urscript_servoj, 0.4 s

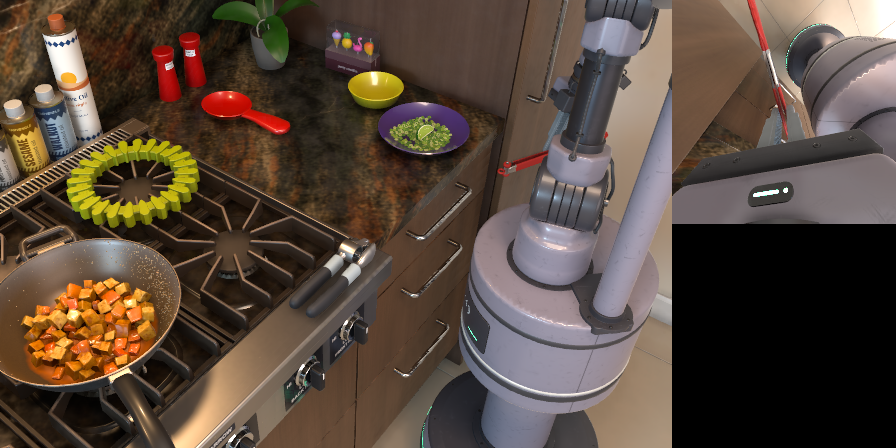R joints 119 2 130 -5 67 17, -59 -256 923, 24 5 -97, -30 95 -3, 11. Torso joints 20. Camera 555 896 1809, -10 -74 -67, -99 13 0
servoj([2.0852, 0.0404, 2.2749, -0.0958, 1.1729, 0.2930])
rq_move(229)
set_torso([0.020])

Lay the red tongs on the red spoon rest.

servoj([2.0201, -0.0180, 2.2879, -0.1429, 1.2359, 0.3012])
rq_move(243)
